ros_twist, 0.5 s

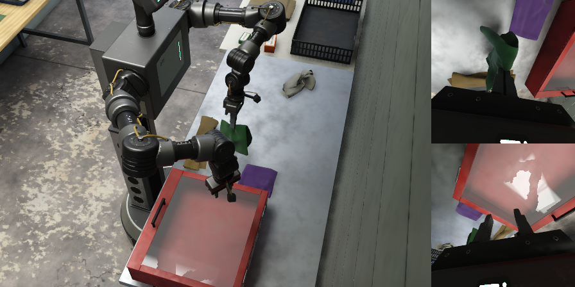R 476 -360 240, -9 17 -98, -61 -79 -8, 46. L 388 -8 183, 1 -26 -97, 3 -97 26, 2. Base. Camera 798 -1168 1545, -25 59 -77, 93 36 -3

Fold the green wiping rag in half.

right_twist: {linear: {x: 0.000, y: 0.000, z: 0.000}, angular: {x: 0.00, y: 0.00, z: 0.00}}
right_gripper: {position: 0.046}
left_twist: {linear: {x: -0.004, y: -0.219, z: -0.005}, angular: {x: -0.21, y: 0.01, z: 0.00}}
left_gripper: {position: 0.000}
cmd_vel: {linear: {x: 0.000, y: 0.000}, angular: {z: 0.000}}
